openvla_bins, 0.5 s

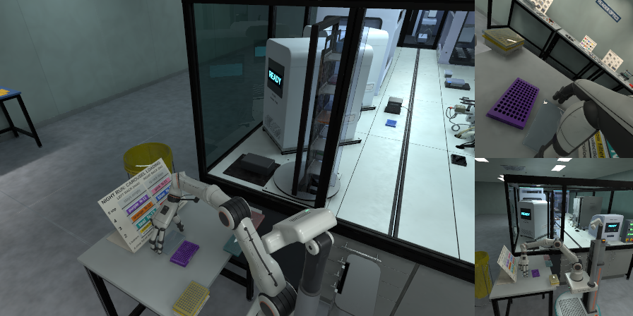R -329 395 1378, 1 86 51, -55 43 -71, 136, tips 21 -14 176, 34 146 177, 9 147 178, -14 57 93, -30 55 84. Base. Camera 1094, -1 -85 -53

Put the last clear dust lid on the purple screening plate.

128 138 134 128 127 128 255 128 128 128 128 128 128 128 128 128 128 128 128 128 128 128 128 128 128
